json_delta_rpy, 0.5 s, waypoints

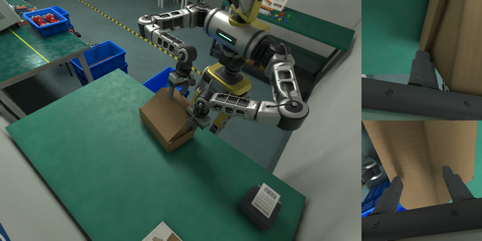R 376 -3 191, 19 -1 -98, 98 -1 19, 65. L 386 159 106, 1 -5 -100, -1 -100 5, 0. Base. Camera 791 448 787, -44 -42 -79, -77 63 9

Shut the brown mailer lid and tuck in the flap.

{"right": {"position": {"x": 16.7, "y": 1.8, "z": -26.5}, "rotation": {"roll": -0.1, "pitch": -14.4, "yaw": -1.5}}, "left": {"position": {"x": -2.1, "y": 0.5, "z": -4.8}, "rotation": {"roll": 0.3, "pitch": 0.5, "yaw": 0.0}}, "base": {"forward": -0.1, "left": 0.0, "turn_left": 0.0}}
